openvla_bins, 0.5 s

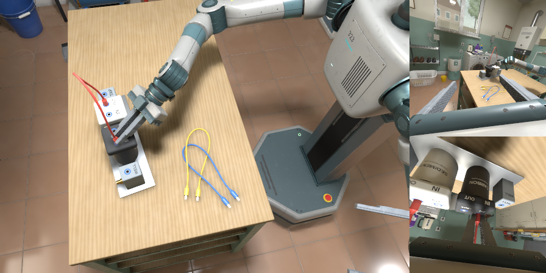R -268 5 917, -68 70 21, 61 70 -36, 14. L 331 223 638, -95 -15 28, 20 -97 17, 128. Base. Camera 1802, 4 -48 -88

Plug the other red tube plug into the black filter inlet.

128 128 128 128 128 128 68 128 128 128 128 128 128 255 128 128 128
